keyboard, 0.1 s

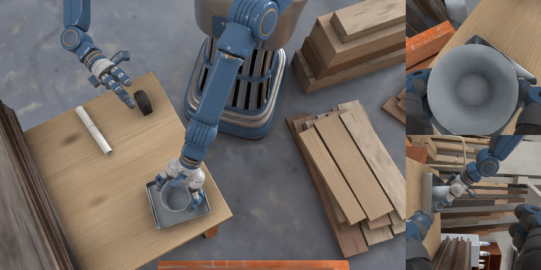R -218 1022 448, 67 0 -74, -1 -100 0, 100, tips 0 -62 116, 16 60 117, -15 60 117. L -77 1140 192, -31 74 -60, -89 0 46, 79, tips 0 52 116, 16 -51 117, -15 -49 117. Camera 2056, -1 95 31, 100 1 0

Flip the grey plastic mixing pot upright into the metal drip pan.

L> d1 r2 w1 z3 thumb 0 2 0 middle 0 -1 0
